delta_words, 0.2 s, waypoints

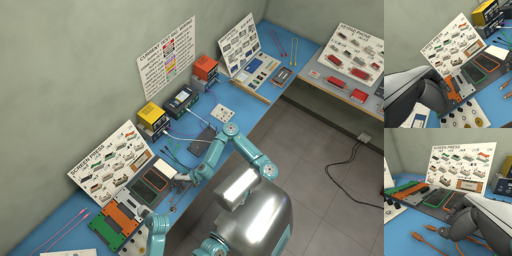R -102 1421 481, -35 77 -54, -84 0 55, 11, tips 15 28 124, 15 65 125, 6 44 75. L -208 1250 301, 2 100 3, 82 0 -57, 11, tips 15 -28 124, 15 -66 125, 6 -44 74. Base. Camera 1474, -1 85 53, 100 1 0

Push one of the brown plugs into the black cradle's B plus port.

R left 9 down 11 near 15 ccw 1 open 1t500499500i499500500m500500500 L right 0 close 1t500501500i500500500m500501500 B500500500
